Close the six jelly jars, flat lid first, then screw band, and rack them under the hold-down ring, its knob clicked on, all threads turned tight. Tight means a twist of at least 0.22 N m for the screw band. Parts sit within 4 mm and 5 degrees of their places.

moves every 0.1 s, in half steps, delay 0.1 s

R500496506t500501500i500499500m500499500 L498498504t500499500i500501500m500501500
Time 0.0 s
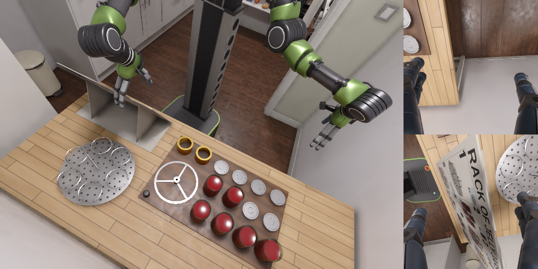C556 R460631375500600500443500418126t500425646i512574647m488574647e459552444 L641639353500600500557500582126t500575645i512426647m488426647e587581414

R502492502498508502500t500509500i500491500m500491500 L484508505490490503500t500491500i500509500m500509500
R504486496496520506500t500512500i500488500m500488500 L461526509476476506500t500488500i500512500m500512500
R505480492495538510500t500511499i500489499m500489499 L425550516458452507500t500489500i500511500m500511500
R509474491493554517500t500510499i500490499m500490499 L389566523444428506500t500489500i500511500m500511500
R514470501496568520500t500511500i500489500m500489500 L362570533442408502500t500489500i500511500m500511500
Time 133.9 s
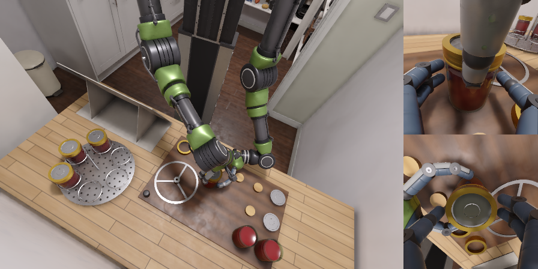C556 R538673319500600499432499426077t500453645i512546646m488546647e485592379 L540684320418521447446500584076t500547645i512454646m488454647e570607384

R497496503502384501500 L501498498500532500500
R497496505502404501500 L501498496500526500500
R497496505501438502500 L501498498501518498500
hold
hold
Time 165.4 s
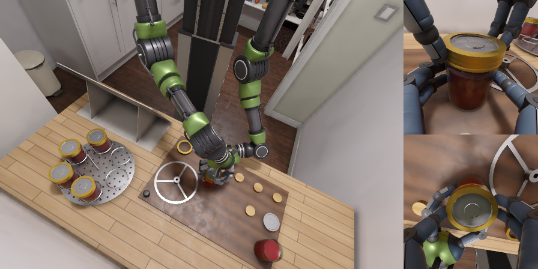C556 R538673319500600501404499528063t500461645i512541646m488541646e476601395 L540684321437521425424500565064t500541645i512460647m488460647e561607400

R499502502498560499500 L497498503500482500500
R499502502498532499500
hold
hold
hold
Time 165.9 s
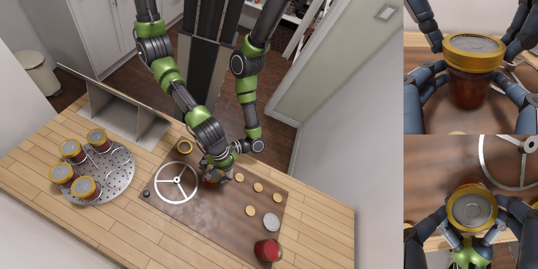C556 R538673319500600500415500553063t500461645i512541646m488541646e476602398 L539684321443521421419500559064t500541645i512459647m488460647e560606404

hold
R499498504t500515498i500487499m500487499 Lt500493500i500505500m500505500
Rt500499500i500499500m500499500 Lt500501500i500501500m500501500
R499496502t500499500i500501500m500501500 Lt500502500i500499500m500499500
R499498502498494499500t500498500i500503500m500503500 L498498499500502500500t500502500i500497500m500497500
R499498502498468499500t500498500i500504500m500504500 L500498500500508500500t500503500i500496500m500496500
R499498504500436500500t500495500i500505500m500505500 L502498501500516500500t500504500i500496500m500496500
R497498503500404500500t500495500i500503500m500503500 L502500501500526500500
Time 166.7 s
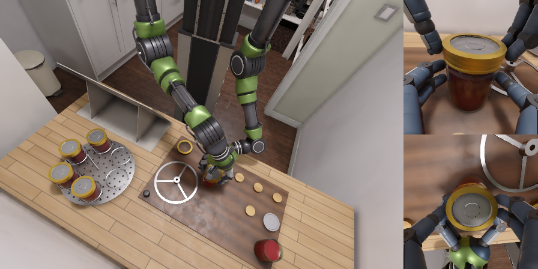C556 R538673319499600500406499534075t500455645i512546647m488547647e476602397 L540684321439521424422500563074t500546645i512455647m488455647e560606402

R499498502500386500500i500501500m500501500 L502500499500532500500
R500498500501374498500m500499500 L505500497500534500500
R502498501501370498500t500500501 L505498497500536500500
R499496502501368498500 L504498499500536500500
R499496504500370500500 L502498499500536500500
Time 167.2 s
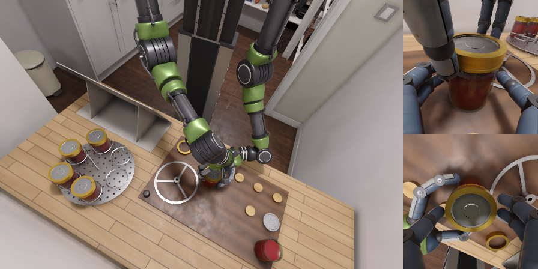C556 R538673319500600499410499457077t500453646i512546647m488547646e481597385 L540684321424521439437500578076t500547645i512454647m488454647e567607390

R497496503502370501500 L502498499500536500500
R499496504502372501500 L501498496500536500500
R499496504502386501500 L501498496500532500500
R499496504502406501500 L501498498500526500500
R497498505501440502500 L500498500501516498500
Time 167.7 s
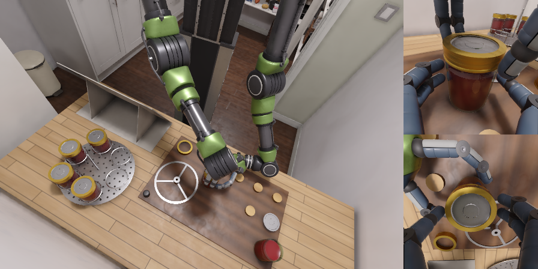C556 R538673319501600499473500404077t500453646i512546647m488546647e491586371 L540684320412520458457500590076t500547645i512454647m488454647e574605376

hold
R497498505
R499496504500498500500 L499498502500502500500
L499498502
R499498502
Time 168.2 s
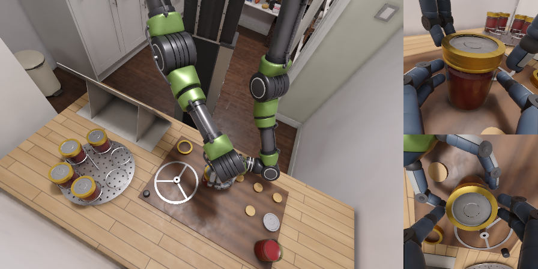C556 R538673319500600500486500401077t500453646i512546647m488546647e493583369 L540684320410521462461500592076t500547645i512454647m488454647e575605373

hold
Rt500508500i500492500m500491500 Lt500494501i500505500m500505500
Rt500503500i500497500m500497500
Rt500512499i500490500m500490500 L498500506t500495500i500505500m500505500
R499500504t500500499i500495500m500500501 Lt500501500i500505500m500505500
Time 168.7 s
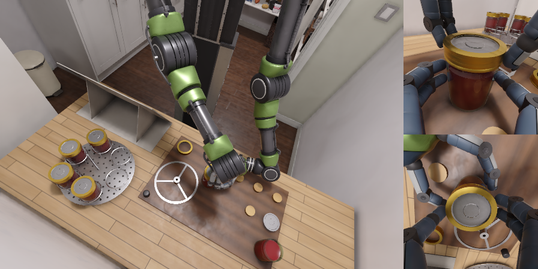C556 R538673319500600500486500401066t500458646i512541647m488542647e493583369 L541685320410521462461500592067t500543646i512458647m488458647e575605373

R499500502500516500500t500502500i500498500m500497500 L498500506498494499500t500501500i500501500m500501500
R499500502500546500500t500514498i500490499m500488499 L497498505500486500500t500495500i500503500m500503500
R499502502498580499500t500526495i500482497m500480497 L496498507500478500500t500489499i500507499m500507499
R499502504498606499500t500530492i500478496m500477496 L496498509500472500500t500486498i500510499m500510499
R499502504498622499500t500529493 L496498509500466500500t500488498
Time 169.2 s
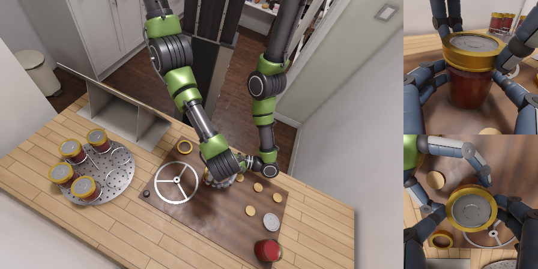C556 R539673319499600499453499412064t500460645i512540646m488541647e488588374 L540685320414521453452500588064t500540645i512459647m488459647e572606380

R499502502501628498500t500529493i500476496m500475495 L496498509500464500500i500512499m500512499
R499502502501632498500 L496498507500462500500t500489499
R498502499501632498500 L496498507500464500500
R498502501499632498500 L496498507500462500500
R499502502499632498500 L494498507500462500500
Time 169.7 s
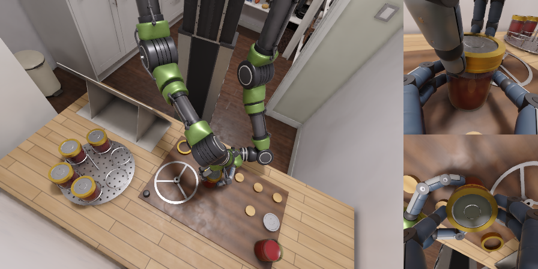C556 R538673319499600501400499493063t500460645i512540646m488541647e479599389 L540685321430521432430500572064t500540645i512459647m488460647e565607394

R499502502499624498500 L495498505498464501500
R499502502499608498500 L495498505498470501500
R502500501497580497500 L498498501498476499500
R502500501496548499500
hold
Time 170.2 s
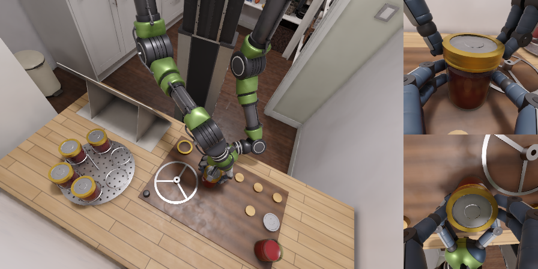C556 R538673319500600500413500550063t500460645i512540646m488541647e476602398 L539684322442521421420500560064t500540645i512459647m488459647e560606403

hold
hold
hold
R501502502501504498500 Lt500491499i500509499m500509499
Lt500497500i500503500m500503500
Lt500501500i500499500m500499500
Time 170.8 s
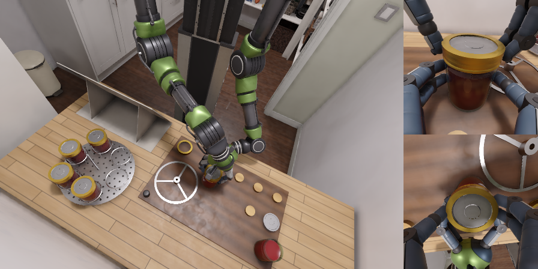C556 R538673319500600500414500551063t500460645i512540646m488541647e476602398 L539684322442521421420500559065t500540645i512458647m488459647e560606403

R499496502 L501498504t500502500i500498500m500498500
R499476502 L510492517t500503500i500497500m500497500
R495452503 L522482535t500503500i500497500m500497500
R471432507498500499500 L533468546i500498500m500498500
R438426515 L542458544505500497500t500503500
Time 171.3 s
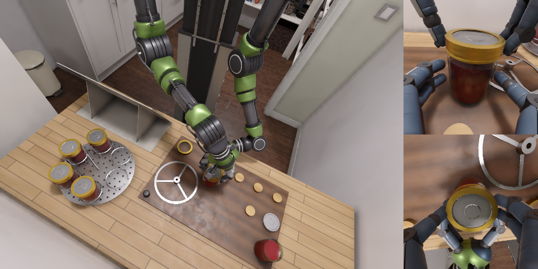C556 R538668319500600500415500552063t500460645i512540647m488541647e474603400 L543682325443521421419500558072t500544645i512455647m488455647e556606406

R399444523500498500500 L564460500523502483500i500500499
R373462528500496500500 L585468452546502469500m500500499
R360480529502494501500 L604478412563488459500
R357490531499494502500 L609486394569468456500
R357496531499494502500 L604490397568442462500
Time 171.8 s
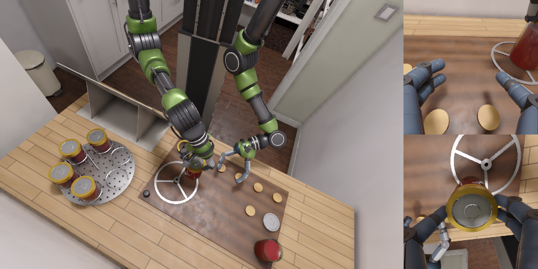C556 R513661324500600500413500550063t500460645i512540647m488541647e464606412 L560678317454554430416499555074t500546645i512455646m488456646e555605406

R357498533499494502500 L596492403566424470500
R357496533 L590494410568414479500
R355496532501494502500 L593498407570412485500
R355498532 L599506398574416495500
R356498530501494502500 L605512391576420501500
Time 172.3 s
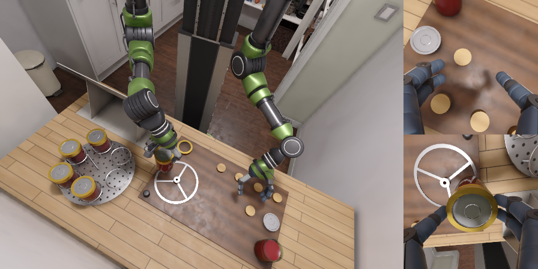C556 R481661331500600500411500546063t500460645i512540647m488541647e459607424 L583679295502591460400500496074t500546645i512455646m488455646e563607397

R358498529 L602514396574430509500
R358498529501494502500 L590510410565442513500
R360498529 L569506435548458513500
R365498533501494502500 L546502458533472509500
R387498528 L524500481517484505500
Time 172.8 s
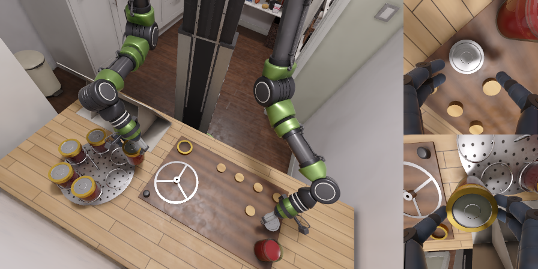C556 R455661336500600500410500543063t500460645i512540647m488541647e461607428 L598681280502600497407501463074t500546645i512455646m488455646e579602364

R411498522499496502500
R447498513
R473496507
hold
hold
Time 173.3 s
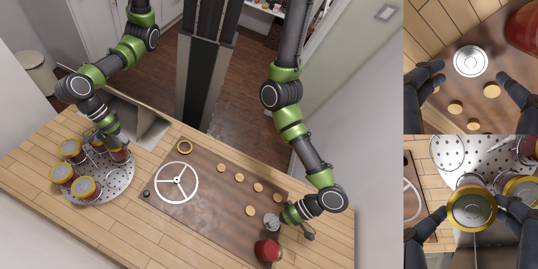C556 R444661339499600500409499542063t500460645i512540647m488541647e461607426 L599681279502600500408502460074t500546645i512455646m488455646e580600361

hold
hold
hold
R499514502 L499512502t500498500i500502500m500501500
R500530500 L499528502
R502546501 L501540502
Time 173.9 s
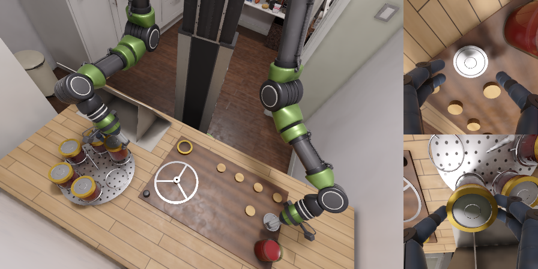C556 R444662339499600500409499542063t500460645i512540647m488541647e461607426 L599682279502600500408502460073t500546645i512456646m488456646e580600360

R502548501 L501546502
R501546502 L499544502
R499538502500500500500 L499538502
R499524502 L499524502
hold
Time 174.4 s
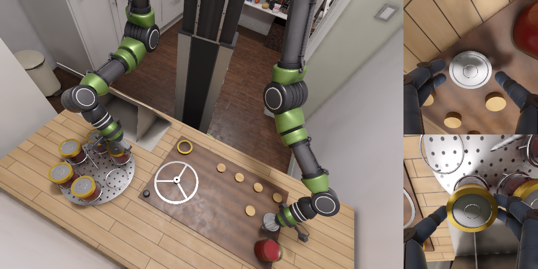C556 R444672339499600500409499542063t500460645i512540647m488541647e461607426 L599692279501600501408502460071t500545645i512457646m488456646e582598357

R499502502
hold
hold
R499500502t500522496i500481497m500480497 Lt500495500i500504500m500504500
Rt500507499i500494499m500493499 Li500505500m500505500
Rt500499500i500501500m500501500 Lt500495500i500505500m500505500
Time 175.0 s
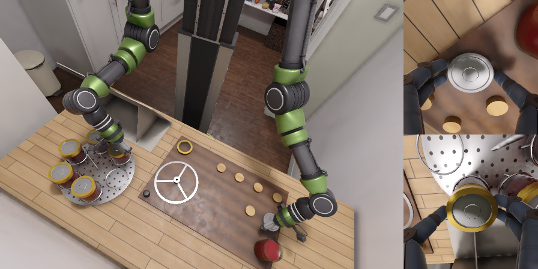C556 R444673339499600500409499542064t500460645i512541647m488542647e461607425 L599692279502600500408502460065t500541645i512459646m488459646e582598356

R499496504t500498500i500502500m500502500 Lt500498500i500501500m500501500
R501476504500498500500t500497500i500503500m500503500 Lt500498500i500501500m500501500
R504452509501496502500t500496500i500504500m500504500 Lt500497500i500502500m500502500
R516424519502490507500t500494500i500504500m500504500 L499494502
R532406529505484512500t500496501m500501500 L499492504
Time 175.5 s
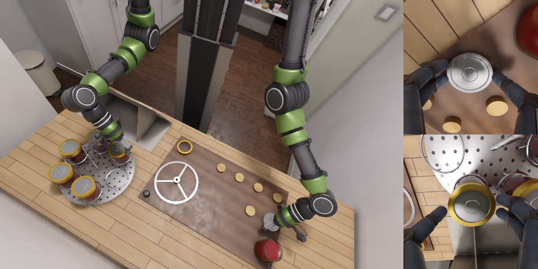C556 R445665340497600501408497539076t500453645i512546647m488547647e461607427 L599692279502600500408502460062t500539645i512461647m488460646e582598356

R557392536507480514500i500501500 L499482504
R577384537506480516500 L499472504
R590380536506482518500 L499452502
R595382541504482518500 L498434501
R596388552504482518500 L497412497
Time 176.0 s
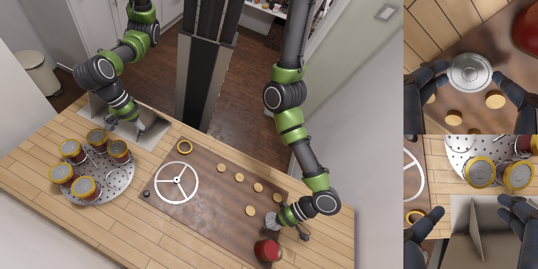C556 R459643346485599503405485527077t500452646i512546647m488546647e461606433 L599686279502600500408502460062t500539645i512461647m488460646e581600360

R596398569502480515500 L492398492500498500500
R590420592501478513500 L482396481500496500500
R582446613500474508500 L472404466500494500500
R572488627499466496500 L457432443502494501500
R563526630501456482500 L447462426501494502500
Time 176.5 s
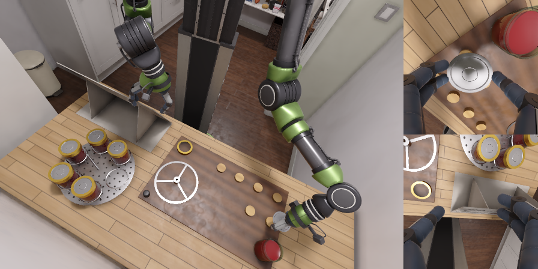C556 R479629367477597498403477508077t500452646i512546647m488546647e454605443 L594666272502600501410502457062t500539645i512461647m488460646e579601360

R554558624506448470500 L443484419499494502500
R547574612509444465500 L447496426
R537570588509452467500 L459498442498496499500
R529556563509464473500 L471498459
R517534538 L483498479500498500500
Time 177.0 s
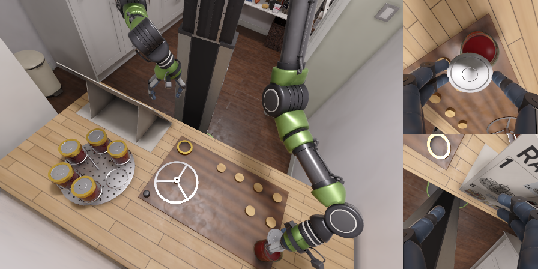C556 R487640385496600498403496476077t500452646i512546647m488546647e446597463 L586665259501600501411501455062t500539645i512461647m488460646e578596349

R509518519504490493500
L496498499
hold
hold
hold
L503504497
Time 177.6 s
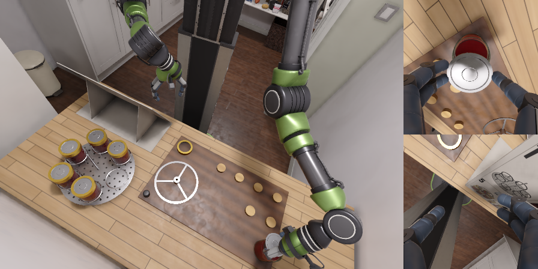C556 R489643387500600500404500472077t500452646i512546647m488546647e446596464 L585665258501600501411501454062t500539645i512461647m488460646e578595348

L507508489
L508514484
L509518482
L505526487
L503530495
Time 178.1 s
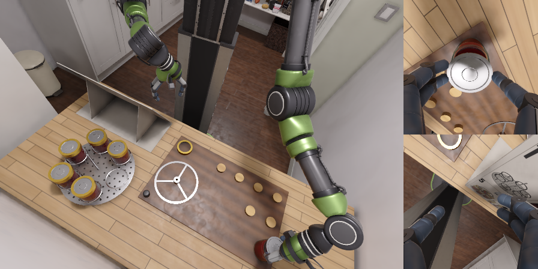C556 R489643387500600500404500472077t500452646i512546647m488546647e446596464 L586669254501600501411501455062t500539645i512461647m488460646e579592343

L500524500
hold
L499502502
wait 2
Lt500499500i500501500m500501500
Lt500501500i500501500m500501500
Lt500502500i500498500m500498500
L499494504t500503500i500497500m500497500
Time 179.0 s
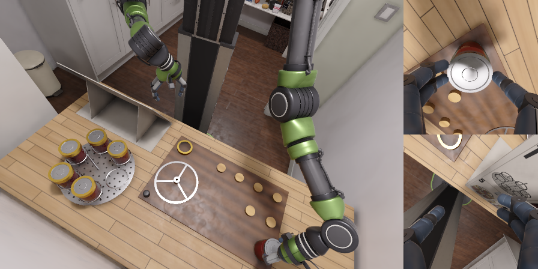C556 R489643387500600500404500472077t500452646i512546647m488546647e446596464 L586672254501600501411501455064t500541645i512460647m488460646e580591342

L494478509t500504500i500495500m500495500
L487464519t500506500i500494500m500494500
L462466552m500496500
L435480588500502500500
L413494620500504500500
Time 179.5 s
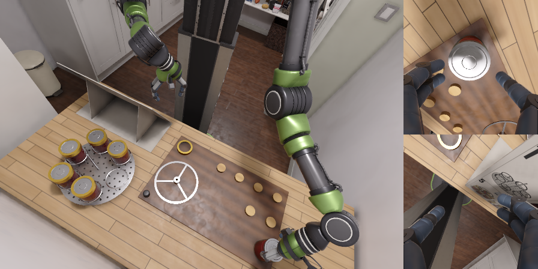C556 R489643387499600500404500472077t500452646i512546647m488546647e446596464 L582667260501600501411501455076t500547645i512454647m488454647e576597351

L401500633500506500500
L397504640500506500500
L394508642500506500500
L396512642499506502500
L397514640
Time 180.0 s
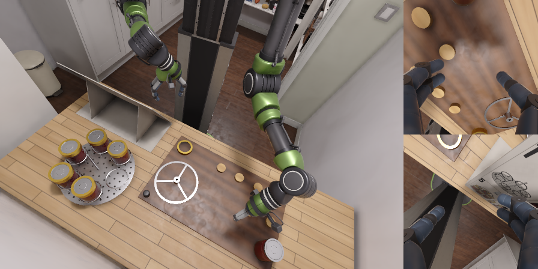C556 R489643387500600500404500472077t500452646i512546647m488546647e446596464 L559668291501600500409501459076t500547645i512454647m488454647e567606381

L397516640501506502500
L397518638
L397522638499506502500
L399524639499506502500
L399528639499506502500
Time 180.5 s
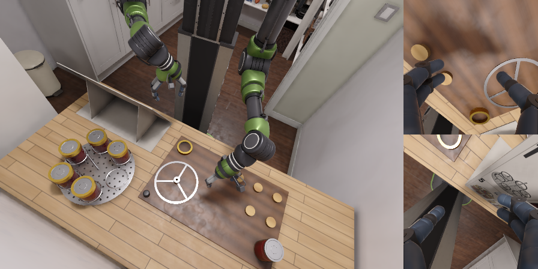C556 R489643387500600500404500472077t500452646i512546647m488546647e446596464 L540672317501600500408501462076t500547645i512454647m488454647e568606408

L400530637
L400534635501506502500
L403538632
L407540625501506502500
L416540614499504504500
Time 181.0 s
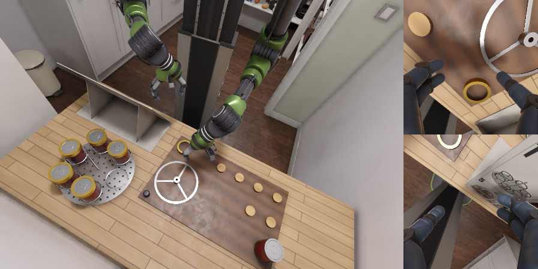C556 R489643387500600500404500472077t500452646i512546647m488546647e446596464 L520679344502600500406501465076t500547645i512454647m488454647e584602418

L432534592499504504500
L449526567
L469516539501502502500
hold
hold
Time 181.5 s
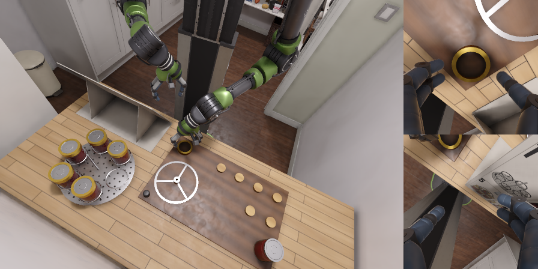C556 R489643387500600500404500472077t500452646i512546647m488546647e446596464 L510684358500600500406500467076t500547645i512454647m488454647e592601412

hold
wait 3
L501500498
hold
hold
hold
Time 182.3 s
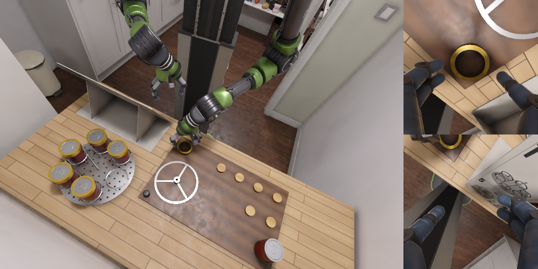C556 R489643387500600500404500472077t500452646i512546647m488546647e446596464 L510684357500600500406500467076t500547645i512454647m488454647e592601412

L502514501
L502528501
L502542501
L500544500
L500542500
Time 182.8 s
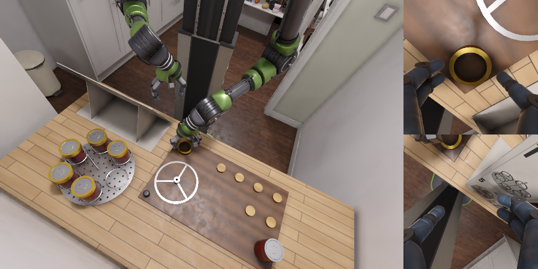C556 R489643387500600500404500472077t500452646i512546647m488546647e446596464 L510689357500600500406500467076t500547645i512454647m488454647e591602411

L500536500
L500524500
hold
hold
hold
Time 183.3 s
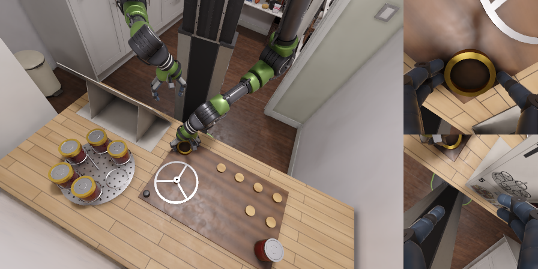C556 R489643387500600500404500472077t500452646i512546647m488546647e446596464 L510694357500600500406500467077t500547645i512453646m488454646e589602410

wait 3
R501500498
hold
Lm500499500
hold
hold
Lt500494500i500509500m500509500
Li500511500m500510500
Lt500494500i500505500m500505500
